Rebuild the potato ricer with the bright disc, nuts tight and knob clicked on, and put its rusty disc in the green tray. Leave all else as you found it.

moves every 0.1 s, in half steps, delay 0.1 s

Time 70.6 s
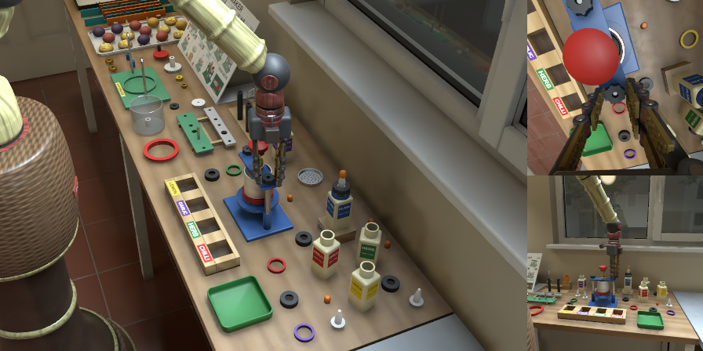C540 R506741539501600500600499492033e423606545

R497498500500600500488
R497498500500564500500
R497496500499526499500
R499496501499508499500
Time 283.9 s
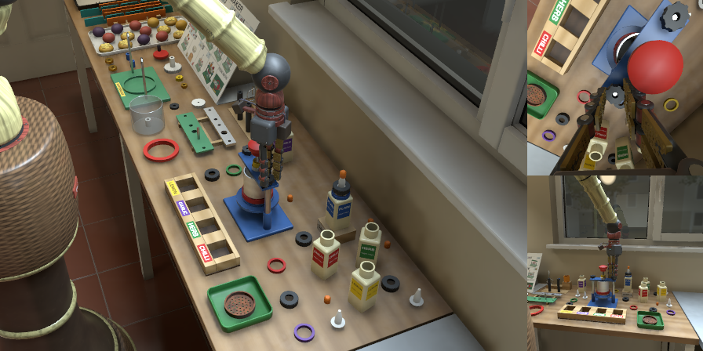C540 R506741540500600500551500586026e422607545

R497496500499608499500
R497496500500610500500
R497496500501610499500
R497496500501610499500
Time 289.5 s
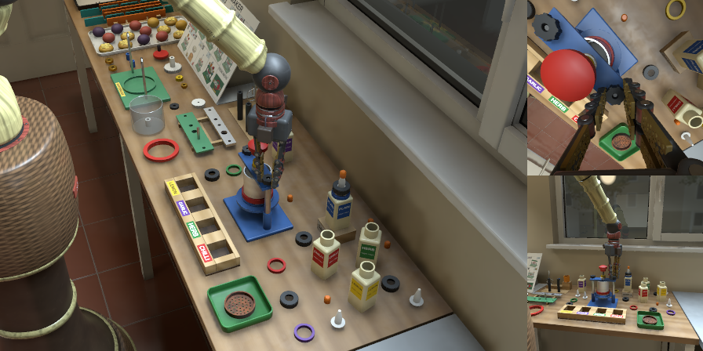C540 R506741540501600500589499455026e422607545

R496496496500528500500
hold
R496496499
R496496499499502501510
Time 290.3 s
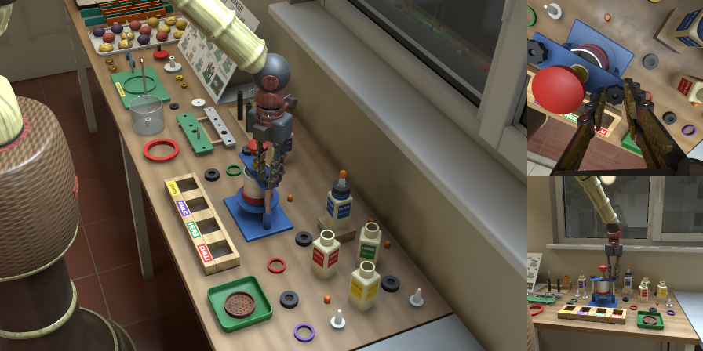C540 R506741540500600500583499444028e422607545

hold
hold
hold
R499494501
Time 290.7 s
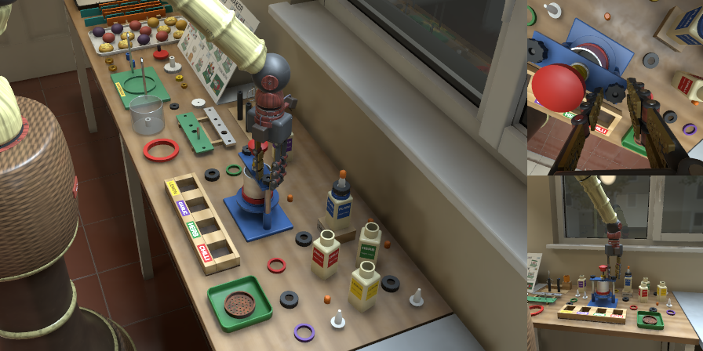C540 R506741540500600500583500444036e422607545

R497484500
R497468500
R497444500
R497422500
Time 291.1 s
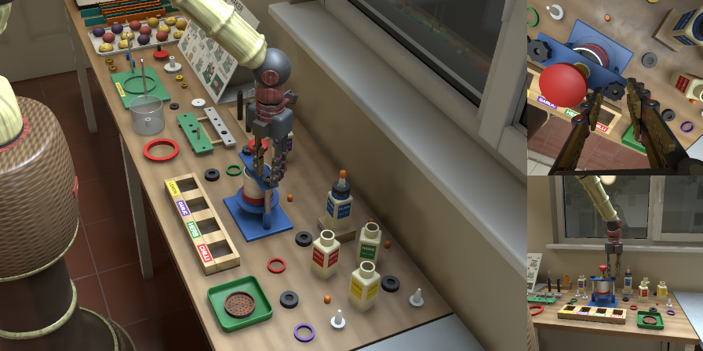C540 R506735540500600499583499444036e420603546

R497410500500498500500
R494408500500496500540
R479418502500486500540
R463428503500476500540
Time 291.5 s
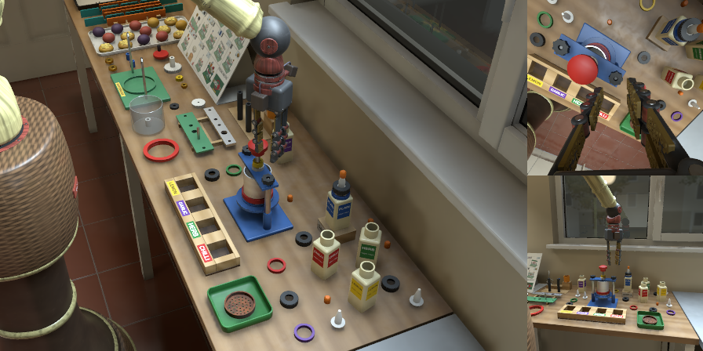C540 R504716540501600499586499448036e412594546

R452444503501470501540
R449456503500466503540
R449470503500464503540
R455476503500466500540
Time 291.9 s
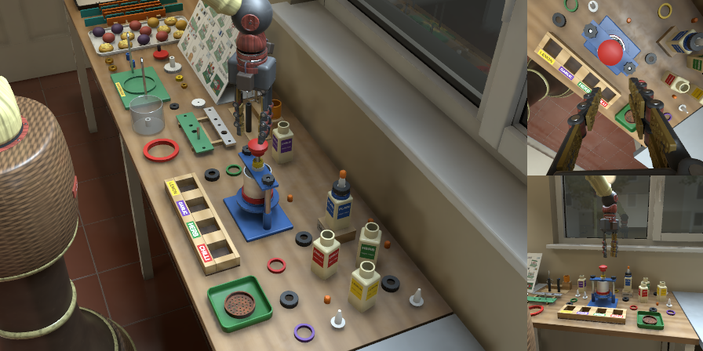C540 R493707541501600500596499471050e401586547

R463484503500476500540
R473488502500484503500
R486494500500492503500
hold
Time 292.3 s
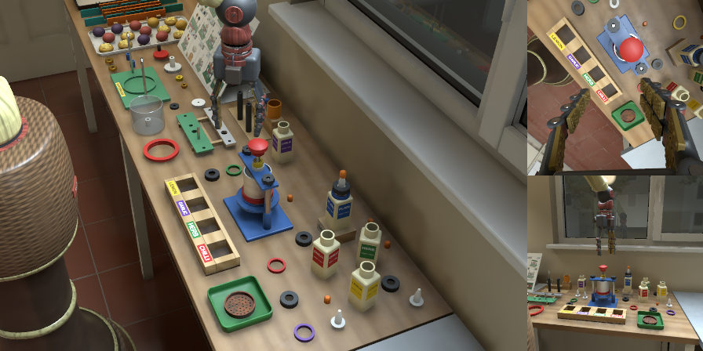C540 R488705541501600499599499484086e396583547

R499496499500500500500
hold
R496496499
hold
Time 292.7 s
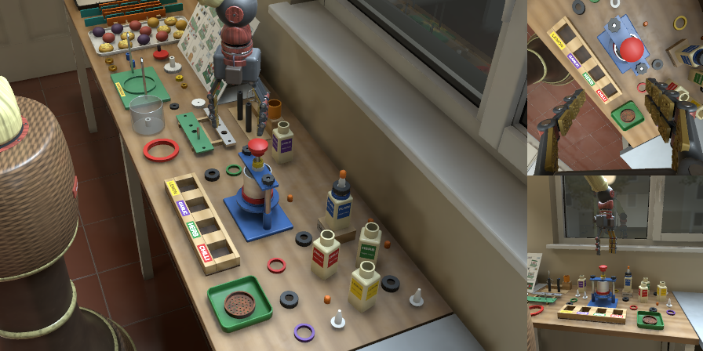C540 R488705541501600499599499484090e396583547

hold
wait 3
R499496499
R497496497
hold
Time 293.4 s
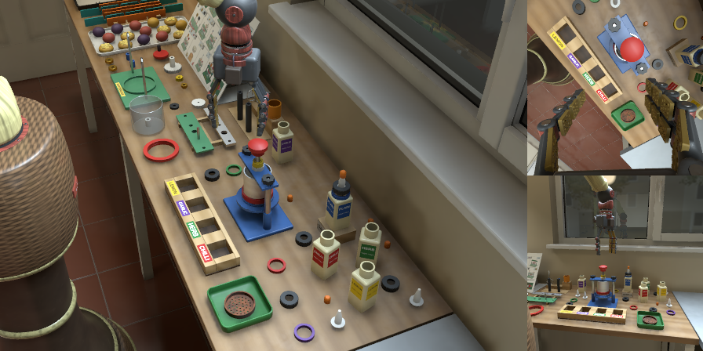C540 R488705541501600499599499484090e396583547

hold
hold
hold
hold
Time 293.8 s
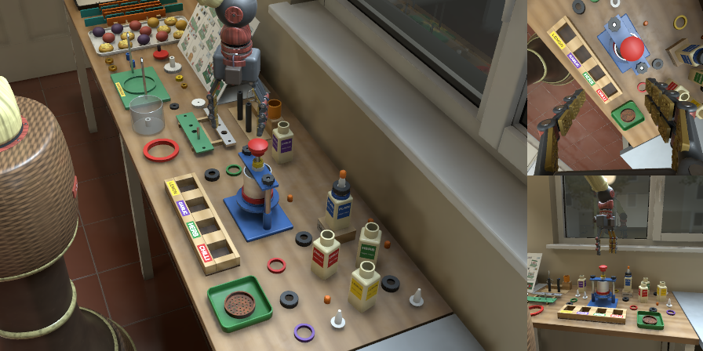C540 R488705541501600499599499484090e396583547

hold
hold
hold
hold
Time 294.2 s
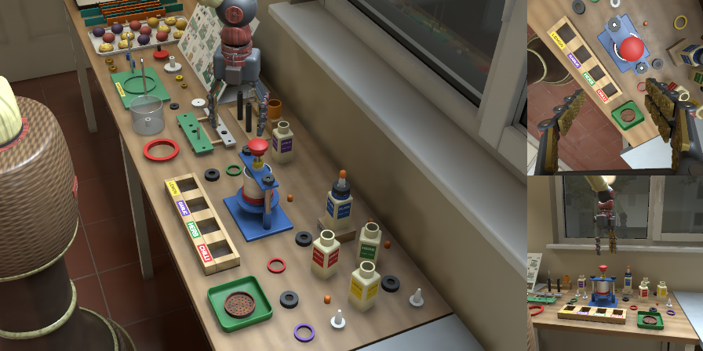C540 R488705541501600499599499484090e396583547

done
